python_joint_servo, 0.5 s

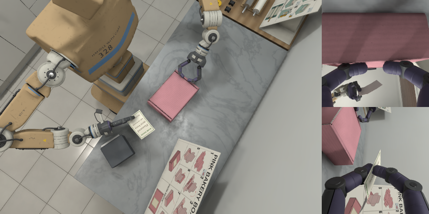R joints 60 97 -91 134 14 18 75, 362 -244 175, 58 81 -10, 17 0 99, 0, tips 0 -8 146, 0 3 142. L joints 91 37 -100 89 -31 30 -27, 455 63 76, 1 -82 -58, 100 -2 3, 20, tips 0 18 130, 0 -18 131. Torso joints 453. Base. Camera 533 -279 1068, -10 16 -98, 84 55 0
right.servo_j([1.041, 1.690, -1.582, 2.345, 0.250, 0.317, 1.312])
right.gripper.move(0.000)
right.move_thumb(0.000, -0.008, 0.146)
right.move_index(0.000, 0.003, 0.142)
left.servo_j([1.592, 0.646, -1.752, 1.551, -0.539, 0.519, -0.466])
left.gripper.move(0.020)
left.move_thumb(0.000, 0.018, 0.130)
left.move_index(0.000, -0.018, 0.131)
torso.move(0.453)
base.move(0.000, 0.000, 0.000)

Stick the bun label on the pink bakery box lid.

right.servo_j([1.153, 1.258, -1.522, 2.325, 0.071, -0.042, 1.494])
right.move_thumb(0.000, 0.002, 0.142)
right.move_index(0.000, -0.011, 0.135)
left.servo_j([1.584, 0.646, -1.756, 1.550, -0.536, 0.514, -0.472])
left.gripper.move(0.023)
left.move_thumb(0.000, 0.020, 0.132)
left.move_index(0.000, -0.020, 0.133)
